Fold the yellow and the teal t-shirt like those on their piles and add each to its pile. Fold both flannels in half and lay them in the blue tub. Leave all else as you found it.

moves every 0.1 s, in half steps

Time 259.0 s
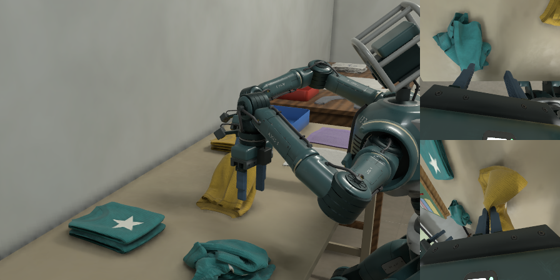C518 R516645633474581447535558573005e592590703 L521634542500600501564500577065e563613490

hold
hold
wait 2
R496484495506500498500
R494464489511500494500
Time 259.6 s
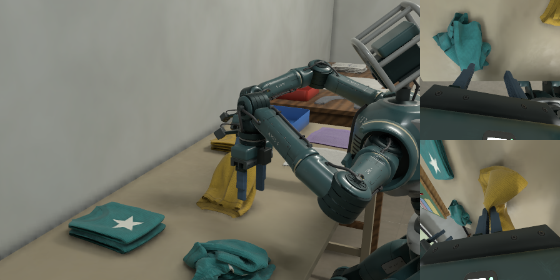C518 R516643633475582448536557574005e591589702 L521634542500600501564500577065e563613490

R494448487516500492500
R495440491520500491500
R497432497524500490500
R499424504526498489500
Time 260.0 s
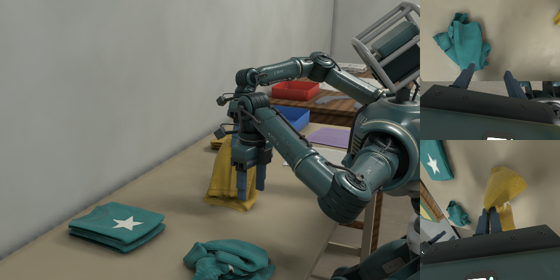C518 R515630631481590461539544581005e589581691 L521634542500600501564500577065e563613490

R503420516526496489500
R505416528528494488500
R506428536526492491500
R509444544523488494500
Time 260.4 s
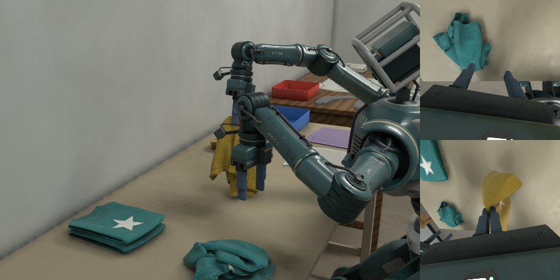C518 R516614636489597478538524589005e589574679 L521634542500600501564500577065e563613490

R511462556518486498500
R513474563513486502500
R513484561511488502500
R511490551510492503500
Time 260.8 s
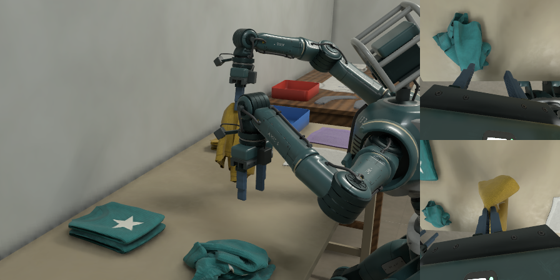C518 R519607648490599488529514595005e592571681 L521634542500600501564500577065e563613490

R507496532
R502498512502498499500e507494502
hold
hold
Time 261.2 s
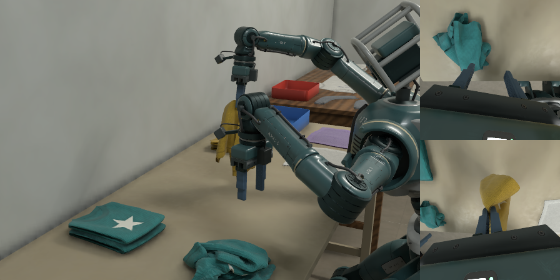C518 R519607652490599490527512596005e593569683 L521634542500600501564500577065e563613490

hold
hold
hold
hold
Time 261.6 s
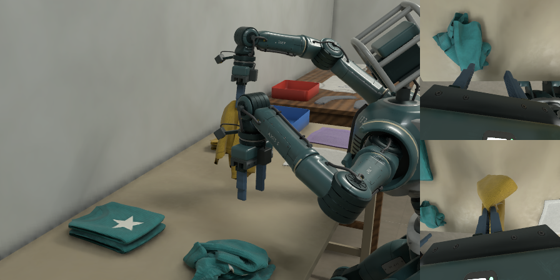C518 R519607652490599490527512596005e593569683 L521634542500600501564500577065e563613490

hold
hold
hold
hold
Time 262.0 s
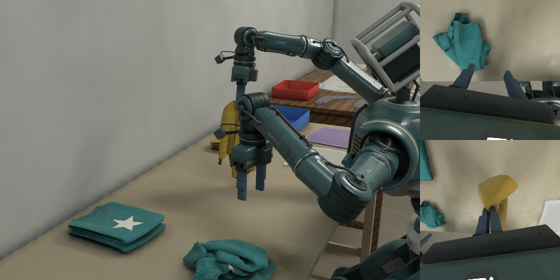C518 R519607652490599490527512596005e593569683 L521634542500600501564500577065e563613490

hold
hold
hold
R500500500
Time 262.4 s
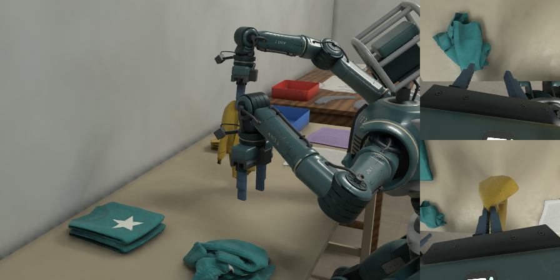C518 R519607652490599490527512596005e593569683 L521634542500600501564500577065e563613490

hold
hold
hold
hold
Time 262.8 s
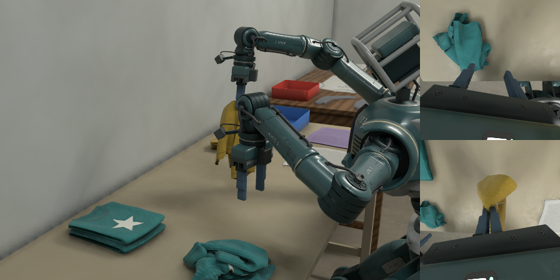C518 R519607652491599490527512596005e593570682 L521634542500600501564500577065e563613490

hold
hold
hold
hold
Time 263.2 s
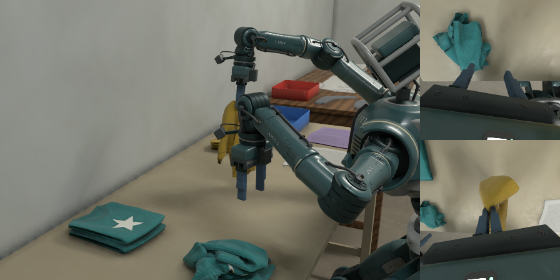C518 R519607652491599490527512596005e593570682 L521634542500600501564500577065e563613490

hold
hold
hold
hold
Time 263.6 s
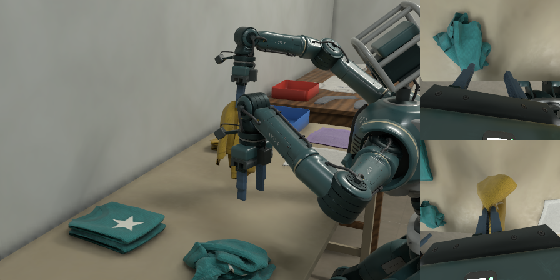C518 R519607652490599490527512596005e593570682 L521634542500600501564500577065e563613490

hold
hold
hold
hold
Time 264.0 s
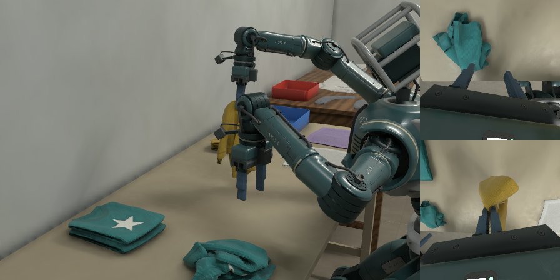C518 R519607652490599490527512596005e593569682 L521634542500600501564500577065e563613490

hold
hold
hold
hold
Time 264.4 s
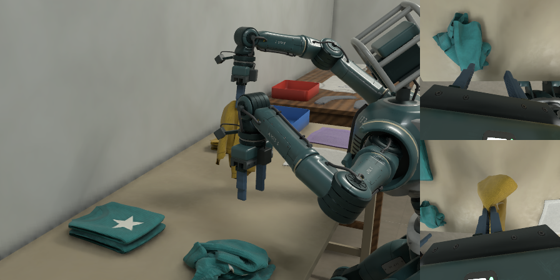C518 R519607652490599490527512596005e593569682 L521634542500600501564500577065e563613490

hold
hold
hold
hold
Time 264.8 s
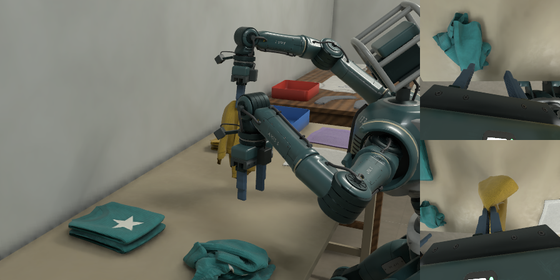C518 R519607652490599490527512596005e593569682 L521634542500600501564500577065e563613490

hold
hold
hold
hold
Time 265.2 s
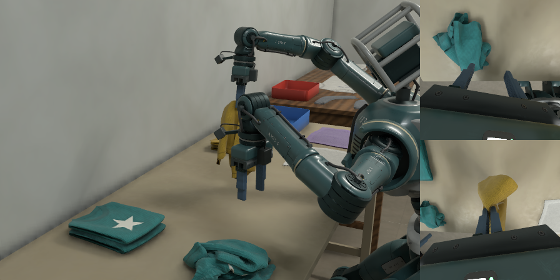C518 R519607652490599490527512596005e593569682 L521634542500600501564500577065e563613490

hold
hold
hold
hold
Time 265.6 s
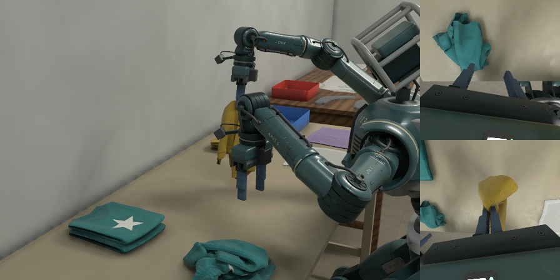C518 R519607652490599490527512596005e593569682 L521634542500600501564500577065e563613490

hold
hold
hold
hold
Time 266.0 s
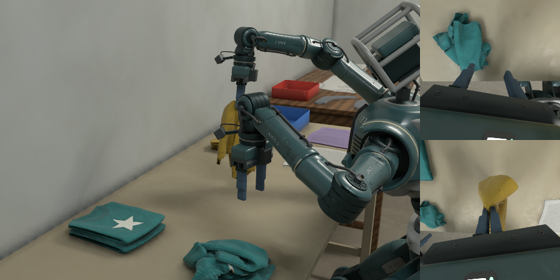C518 R519607652490599490527512596005e593569682 L521634542500600501564500577065e563613490

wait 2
R499500504501496502500
R497498510503492503500
R494496515506490504500
R493496517506488504500
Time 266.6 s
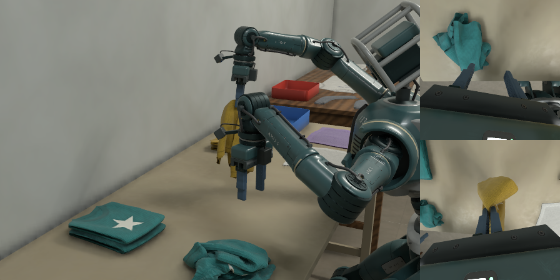C518 R519607654489599492522510597005e593569683 L521634542500600501564500577065e563613490

R492498520506486504500
R491498522508486506500
R489496525508484506500
R488494525509482508500
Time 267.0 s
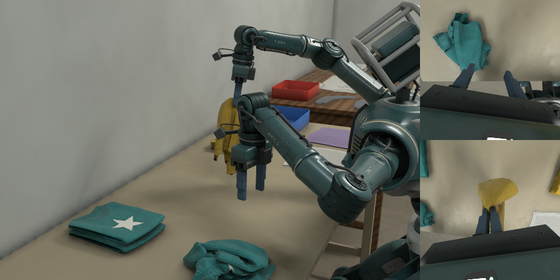C518 R517606658486599496511506599005e593570684 L521634542500600501564500577065e563613490

R487496530511480507500
R487498530511480507500
R485498530511478507500
R483498531511476509500
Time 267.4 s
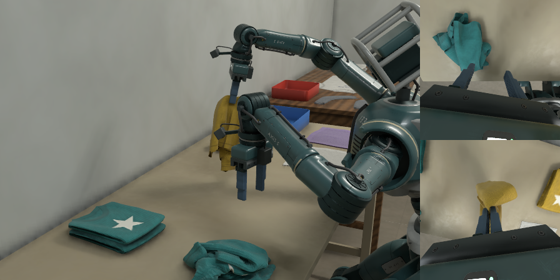C518 R514605665481598501496498600005e594570685 L521634542500600501564500577065e563613490

R481496532511476509500
R481496532513476508500
R479498532514474510500
R479498532512474511500
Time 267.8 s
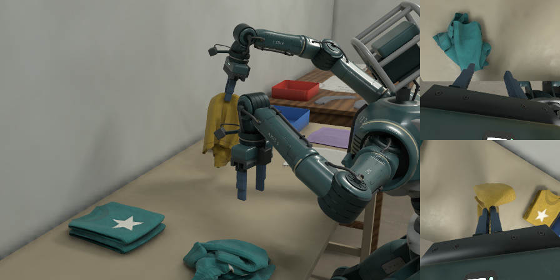C518 R510605672474596506477487597005e594571687 L521634542500600501564500577065e563613490

R479498532511474509500
R478498533513474508500
R476498534515474507500
R476498534517476507500
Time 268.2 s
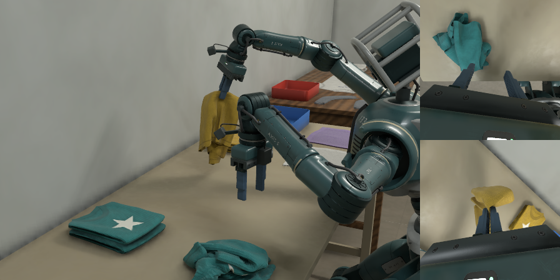C518 R505605679466594510460476589005e594572690 L521634542500600501564500577065e563613490

R478500533518476504500
R476502534520476504500
R475502532518478504500
R474502530518478504500
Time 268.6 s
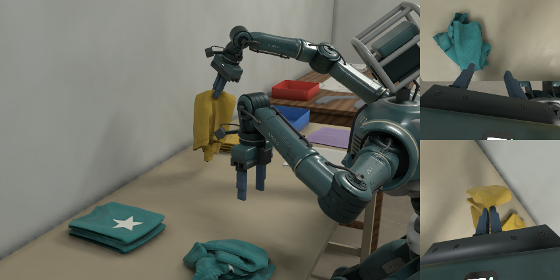C518 R500605686461591517447463576005e593574689 L521634542500600501564500577065e563613490

R476502529518478504500
R476502527516478505500
R477502527516480503500
R477502527516480503500
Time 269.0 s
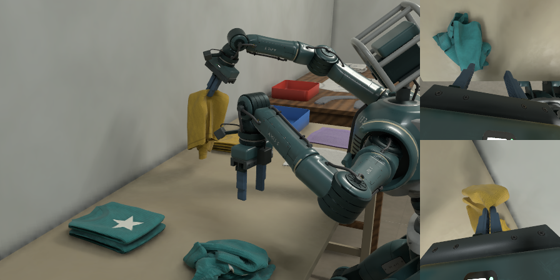C518 R495606692456587521437453562005e591576689 L521634542500600501564500577065e563613490

R477504525514480504500
R478504522512482504500
R481504519512484504500
R482502517513486502500
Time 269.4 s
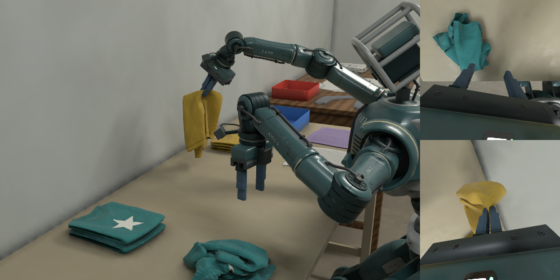C518 R490606697451584523431446548004e590579690 L521634542500600501564500577065e563613490

R484502516511488502500
R484502514510488503500
R487502513507490502500
R490502508505492502500
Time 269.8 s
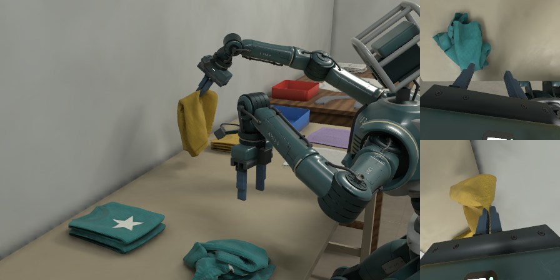C518 R487607701448581525428442537004e589581690 L521634542500600501564500577065e563613490

R495500504
hold
hold
hold
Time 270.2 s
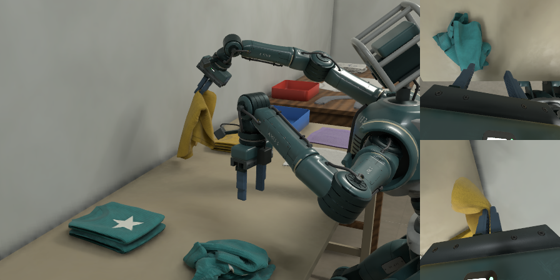C518 R486607701446581525428441535004e589581690 L521634542500600501564500577065e563613490

hold
hold
hold
hold
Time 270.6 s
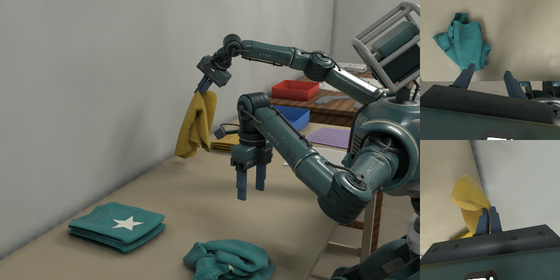C518 R486607701446581525428441535004e589581690 L521634542500600501564500577065e563613490

hold
hold
hold
hold
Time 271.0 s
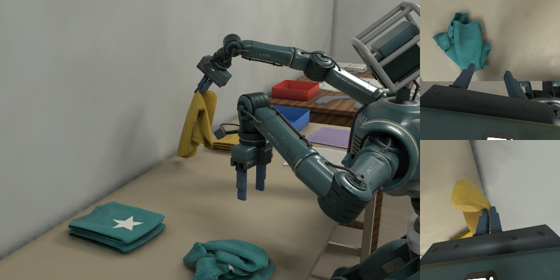C518 R486607701446581525428441535004e589581690 L521634542500600501564500577065e563613490

hold
hold
hold
hold
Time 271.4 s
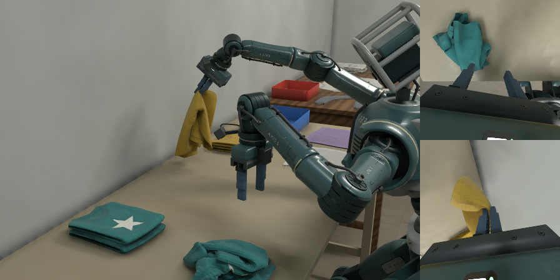C518 R486607701446581525428441535004e589581690 L521634542500600501564500577065e563613490

hold
hold
hold
hold
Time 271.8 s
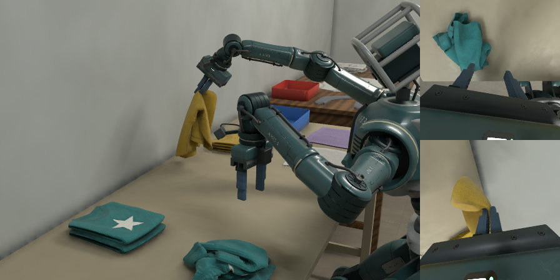C518 R486607701446581525428441535004e589581690 L521634542500600501564500577065e563613490

hold
hold
hold
hold
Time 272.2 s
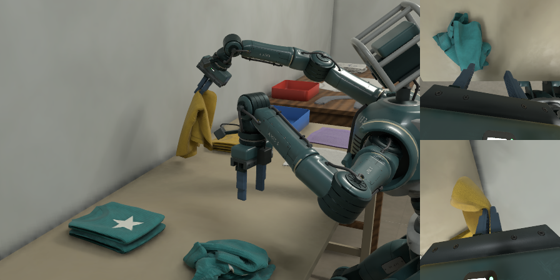C518 R486607701446581525428441535004e589581690 L521634542500600501564500577065e563613490

hold
hold
hold
hold
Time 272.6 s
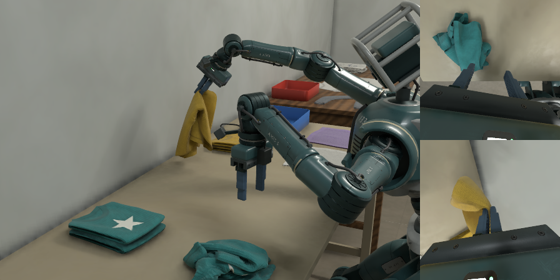C518 R486607701446581525428441535004e589581690 L521634542500600501564500577065e563613490

hold
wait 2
R508510497502500499500
R517520494
R524524490
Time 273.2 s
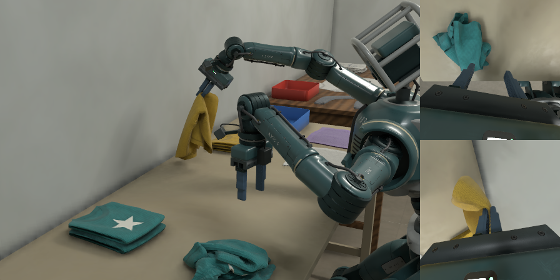C518 R489610700446580526428441535004e590580693 L521634542500600501564500577065e563613490

R528526488e529482530
R532530487
R535528486501500502500
R538528483
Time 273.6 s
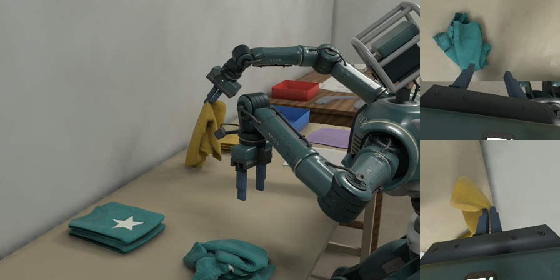C518 R495616697445580526428439535004e597576700 L521634542500600501564500577065e563613490

R540528482503500501500
R543528479503500501500
R547528477501500502500
R550530479501500502500
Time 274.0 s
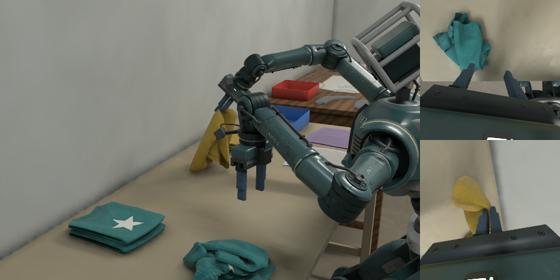C518 R505622692444578527429438534004e604573705 L521634542500600501564500577065e563613490

R550530479501500504500
R549532477501500504500
R551536476501500504500e526486508
R549536477503500503500
